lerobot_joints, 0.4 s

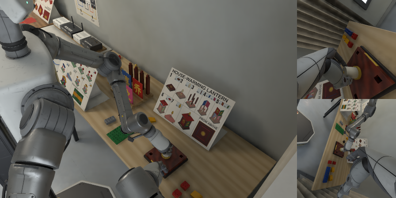R joints -46 54 43 136 -93 65 104, 288 -431 334, 42 -31 -85, 37 92 -15, 104, tips 9 -10 133, 25 112 135, 7 113 135, -11 113 131. L joints 59 12 -106 89 0 -47 46, 504 -172 76, 50 9 -86, -16 99 1, 19, tips 14 -25 134, 16 -72 135, 7 -48 67, -12 -47 60. Torso joints 864. Base. Camera 61 -699 1031, 40 63 -67, 85 -53 1
{"right_j1.pos": -45.9, "right_j2.pos": 53.7, "right_j3.pos": 42.8, "right_j4.pos": 135.5, "right_j5.pos": -92.8, "right_j6.pos": 65.3, "right_j7.pos": 104.0, "right_grip.pos": 100, "right_thumb_x.pos": 8.8, "right_thumb_y.pos": -10.0, "right_thumb_z.pos": 133.1, "right_index_x.pos": 24.9, "right_index_y.pos": 112.3, "right_index_z.pos": 134.9, "right_middle_x.pos": 6.5, "right_middle_y.pos": 112.7, "right_middle_z.pos": 135.3, "right_ring_x.pos": -11.4, "right_ring_y.pos": 113.1, "right_ring_z.pos": 131.3, "left_j1.pos": 59.0, "left_j2.pos": 11.9, "left_j3.pos": -106.3, "left_j4.pos": 89.0, "left_j5.pos": -0.4, "left_j6.pos": -47.4, "left_j7.pos": 45.8, "left_grip.pos": 18, "left_thumb_x.pos": 14.5, "left_thumb_y.pos": -25.3, "left_thumb_z.pos": 133.6, "left_index_x.pos": 15.9, "left_index_y.pos": -71.7, "left_index_z.pos": 135.3, "left_middle_x.pos": 7.0, "left_middle_y.pos": -48.5, "left_middle_z.pos": 67.5, "left_ring_x.pos": -11.5, "left_ring_y.pos": -47.0, "left_ring_z.pos": 60.2, "t1.pos": 863.6, "forward.pos": 0.0, "left.pos": 0.0, "turn_left.pos": 0.0}

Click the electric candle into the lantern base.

{"right_j1.pos": -45.7, "right_j2.pos": 54.0, "right_j3.pos": 42.7, "right_j4.pos": 135.2, "right_j5.pos": -92.7, "right_j6.pos": 65.3, "right_j7.pos": 104.2, "right_grip.pos": 100, "right_thumb_x.pos": 8.8, "right_thumb_y.pos": -9.9, "right_thumb_z.pos": 133.1, "right_index_x.pos": 24.9, "right_index_y.pos": 112.2, "right_index_z.pos": 134.9, "right_middle_x.pos": 6.5, "right_middle_y.pos": 112.7, "right_middle_z.pos": 135.4, "right_ring_x.pos": -11.4, "right_ring_y.pos": 113.0, "right_ring_z.pos": 131.4, "left_j1.pos": 58.3, "left_j2.pos": 11.5, "left_j3.pos": -106.4, "left_j4.pos": 87.6, "left_j5.pos": -0.6, "left_j6.pos": -46.3, "left_j7.pos": 45.7, "left_grip.pos": 4, "left_thumb_x.pos": 19.4, "left_thumb_y.pos": -66.0, "left_thumb_z.pos": 117.6, "left_index_x.pos": 24.1, "left_index_y.pos": -31.2, "left_index_z.pos": 116.0, "left_middle_x.pos": 6.9, "left_middle_y.pos": -48.5, "left_middle_z.pos": 67.4, "left_ring_x.pos": -11.5, "left_ring_y.pos": -47.1, "left_ring_z.pos": 60.1, "t1.pos": 862.6, "forward.pos": 0.0, "left.pos": 0.0, "turn_left.pos": 0.0}
